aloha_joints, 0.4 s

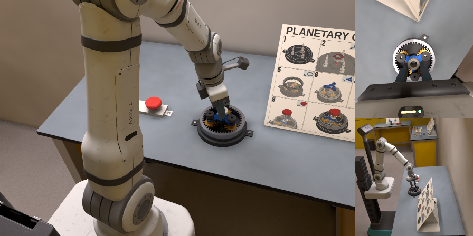R joints 8 10 130 -15 33 60, 458 -84 81, 11 -16 -98, -82 -57 0, 31. Torso joints 453. Camera -187 -273 710, 64 33 -70, 39 -92 -7
[0.132, 0.183, 2.264, -0.260, 0.575, 1.043, 0.28, 0.453]

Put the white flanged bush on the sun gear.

[0.138, 0.189, 2.258, -0.227, 0.585, 1.008, 0.18, 0.453]
